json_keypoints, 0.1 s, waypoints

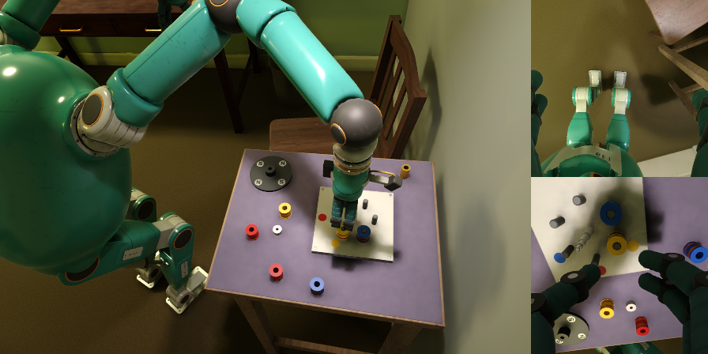R 229 -682 124, -2 1 -100, -94 -33 2, 33, tips 0 -26 146, 12 25 147, -12 25 147. L 432 -77 208, 0 0 -100, 0 -100 0, 126, tips 0 75 145, 12 -74 147, -12 -74 147. Base. Camera -117 -849 768, 41 43 -80, 59 -79 -13
{"right": {"points": [231.6, -683.2, 244.2, 253.8, -673.7, 123.7, 203.7, -691.2, 124.8], "thumb": [0.0, -25.6, 145.6], "index": [11.5, 24.7, 146.7], "middle": [-11.5, 24.6, 147.1]}, "left": {"points": [432.1, -77.1, 327.7, 432.1, -150.1, 207.7, 432.1, -4.0, 207.7], "thumb": [0.0, 75.1, 145.4], "index": [11.5, -74.1, 146.5], "middle": [-11.5, -74.1, 146.5]}, "base": [0.0, 0.0, 0.000]}

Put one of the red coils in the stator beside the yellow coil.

{"right": {"points": [192.9, -621.5, 247.8, 217.3, -620.0, 127.3, 164.1, -621.5, 128.3], "thumb": [0.0, -25.8, 145.7], "index": [11.5, 24.8, 146.6], "middle": [-11.5, 25.3, 147.1]}, "left": {"points": [432.5, -76.8, 327.6, 432.5, -149.9, 207.6, 432.5, -3.8, 207.6]}, "base": [-0.3, -0.3, 0.000]}
